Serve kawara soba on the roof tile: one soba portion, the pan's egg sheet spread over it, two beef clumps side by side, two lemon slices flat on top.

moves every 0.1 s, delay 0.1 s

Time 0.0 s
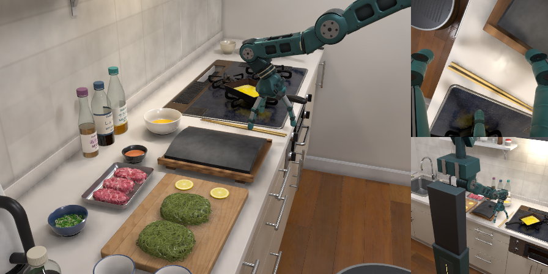C526 R553654583500600500407500536148t500416653i573542653m427542653e591571563

hold
R498498499500505500500t500506500i495497500m505497500
R495496497500512500500t500512500i490494500m510494500
R492493495500522500500t500511500i490494500m510494500
R488490493500530500500t500502501i495497501m505497501
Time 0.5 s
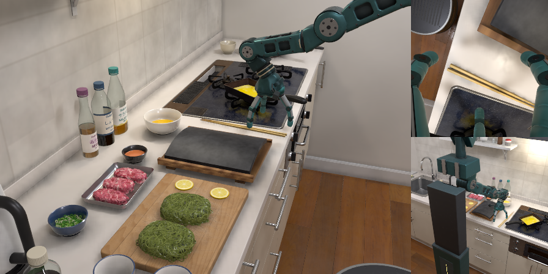C526 R551652582500600500414500550130t500427653i563537653m437537653e590568564

R486488491500535500500t500514503i480488503m520488503
R485488490499536499500t500499499i499499499m501499499
R486489489499537499500t500499498
R485488489500538500500t500500499i500500499m500500499
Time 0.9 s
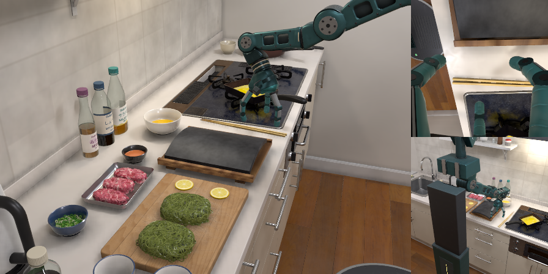C526 R545647578501600500449501586119t500429653i557533653m443533653e591569565

R487489487500538500500t500500499i504502499m496502499
R487488486500537500500
R487489485500537500500
R487490485500537501500
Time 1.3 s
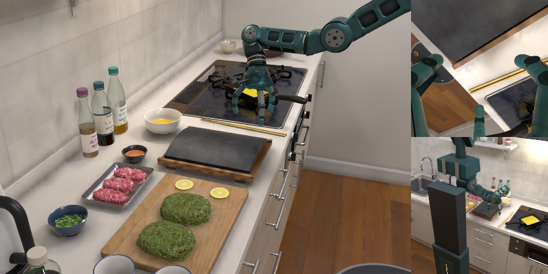C526 R539642573501600500500500600123t500430652i560535653m440535653e597579561

R488490484500538501500
R489489484500538501500
R489489484500537500500
R490490485500535500500
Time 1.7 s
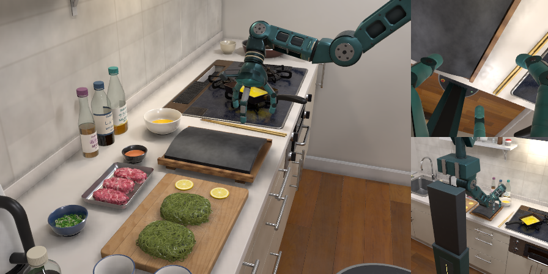C526 R535638567500600500545500589124t500429652i561535653m439535653e602585557

R492492488500529500500
R494494491500521501500
R496497495501513501500
hold
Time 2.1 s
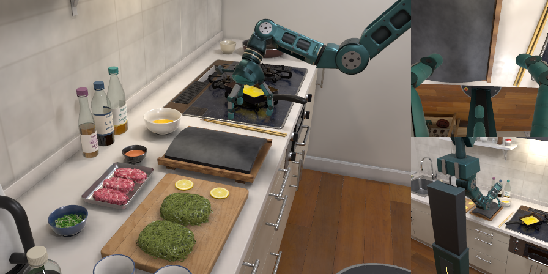C526 R531635562500600500576500565124t500429652i561535653m439535653e605590551

R500500499500501500500
hold
hold
B500500504
B500500515
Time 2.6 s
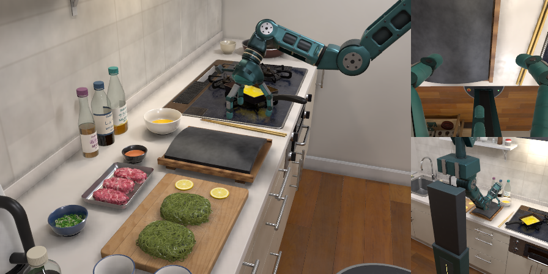C526 R531635562500600500576500565124t500429652i561535653m439535653e605590551

B500500531
R500500499 B500500547
R500500498 B500500559
B500500569
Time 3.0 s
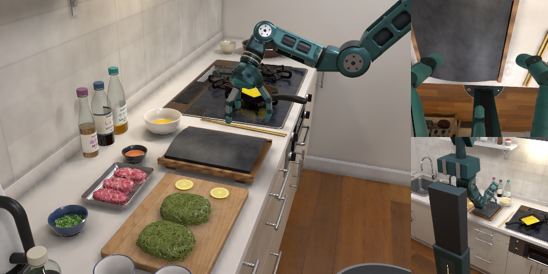C526 R528635548500600500570500572124t500429652i561535653m439535653e603590542

R500500498 B500500575
B501500577
B501500575
B500500570
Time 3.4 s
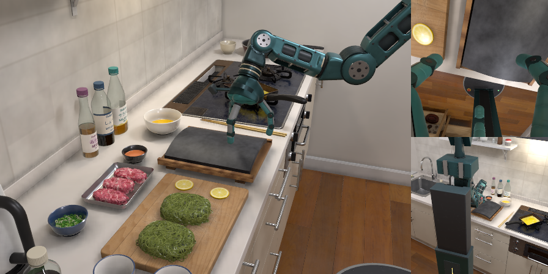C526 R527635516500600500553500585124t500429652i561535653m439535653e601590527

B500500562
B500500551
R500499501 B500500537
B500500522
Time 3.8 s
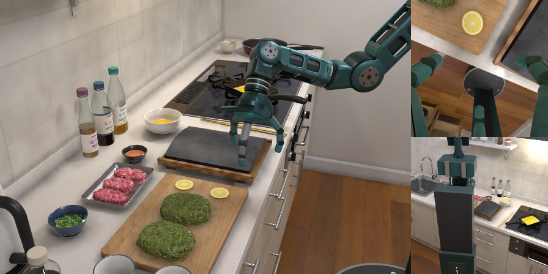C526 R530635494500600500539500592124t500429652i561535653m439535653e601590517

R499500502 B503500508
R499500503 B513500503
B527500504
B542500508
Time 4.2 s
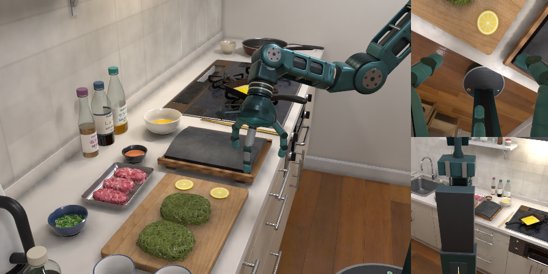C526 R529634488499600500535500594124t500429652i561535653m439535653e596590514

R495504498 B553500511
B560501514
B563501515
B560501514
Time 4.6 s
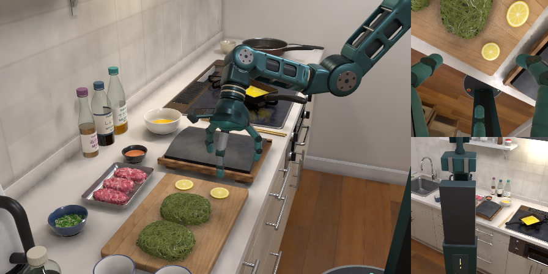C526 R507635480500600500532500595124t500429652i561535653m439535653e574590507

B554501511
B542500509
B529500505
B514500503
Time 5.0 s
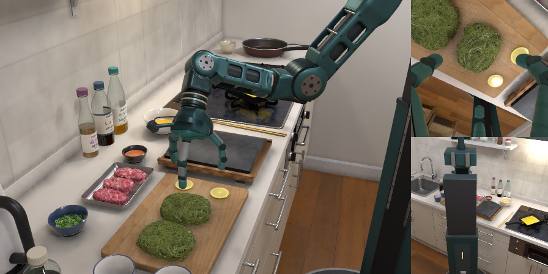C526 R488636472500600500530500596124t500429652i561535653m439535653e556590502

hold
hold
hold
hold
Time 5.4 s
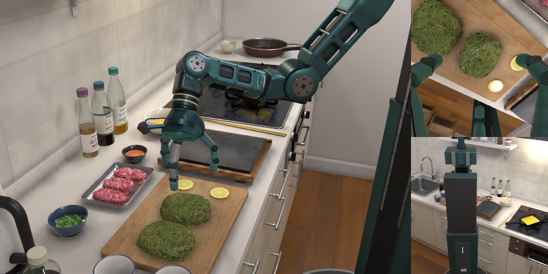C526 R487635471500600500529500596124t500429652i561535653m439535653e555590502

hold
R498512502500498499500
R500523504500496500500
R501535505500495500500
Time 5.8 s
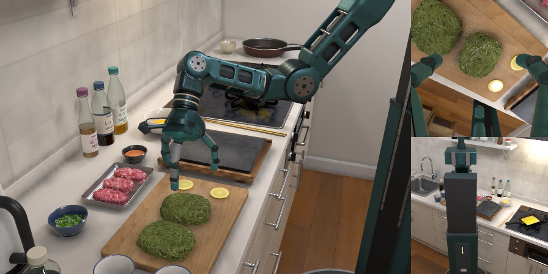C526 R487638471501600500527500596124t500429652i561535653m439535653e556590502

R501542504500495500500
R500540503
R499533501
R499524500
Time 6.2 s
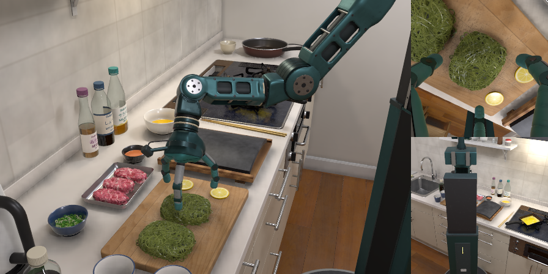C526 R487654473501600500522500598124t500429652i561535653m439535653e555590503

R500518500
R501514500
R501512500
R500508500
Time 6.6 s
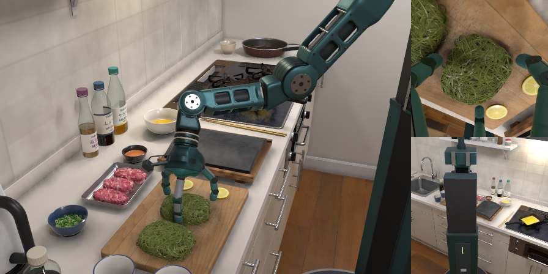C526 R487661473501600500522500597124t500429652i561535653m439535653e554589502

hold
hold
hold
Rt500505500i498499500m502499500
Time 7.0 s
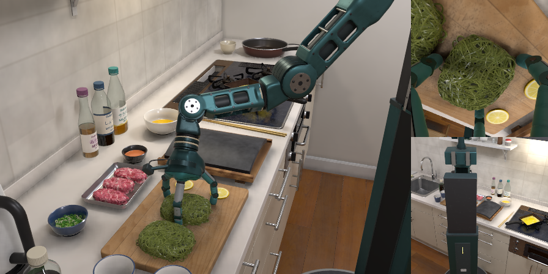C526 R487663473500600500522500597124t500429652i561535653m439535653e553588502

Rt500511500i493496500m507496500
Rt500513500i490494500m510494500
Ri490494500m510494500
Ri490494500m511494500
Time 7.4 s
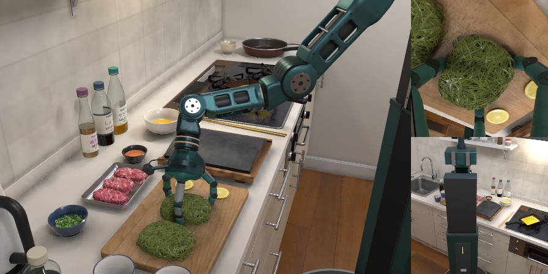C526 R487663473500600500522500597106t500440652i554531652m446531652e553588502

Rt500504500i489494500m511494500
Rt500506500i489494500m511494500
Rt500508500i490494500m510494500
Rt500510500i490494500m510494500
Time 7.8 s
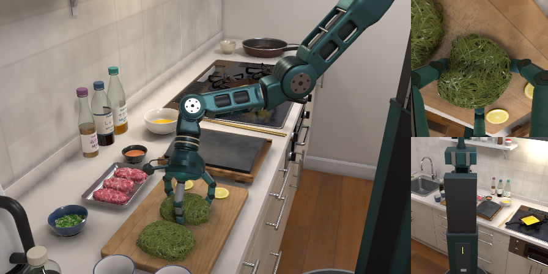C526 R487663473500600500522500597091t500444652i546526653m455526653e553588502

Rt500498500i490494500m499500500
Rt500503500i495497499m505497499
Rt500508500i491495499m510494499
R501499500t500513500i488493498m516491498
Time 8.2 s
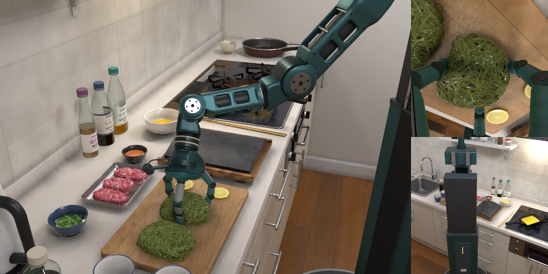C526 R487663473500600500522500597087t500445652i543525653m457525653e553589502

R500493500t500511499i488493498
R499485500t500511499i488493498m512493498
R499476500t500511499i488493498m511493498
R500471500t500511499i489494498m511494498
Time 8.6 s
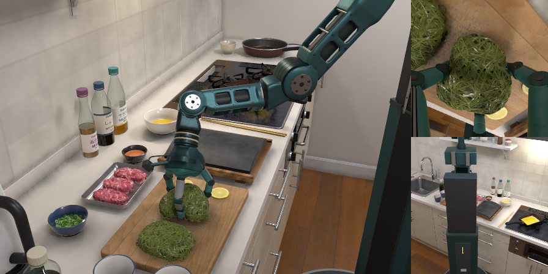C526 R487659473500600500522500597070t500451652i535520652m465520652e554589502

R500470500t500511499i489494498m511494498
R500475500t500511498i490494497m510494497
R500485500t500511498i490494497m509495497
Rt500511498i491495498m509495498
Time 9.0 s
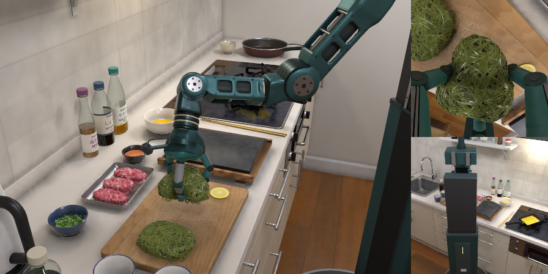C526 R487648473500600500522500597053t500459652i528516650m473516650e555590503

hold
Rt500509499i493496499m507496499
Rt500506499i495497499m505497499
Rt500504500i497499500m502499500
R501498502t500503500i500500501m501500501
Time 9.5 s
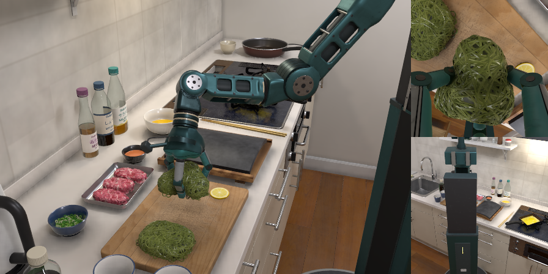C526 R487648473501600500522500597046t500463652i525514651m476514651e555590503

R503493509500502500500t500502500m500500501
R506487519500504500500i499500500
R509482532500506500500t500503500i499499500m501499500
R512479542500508500500t500503500
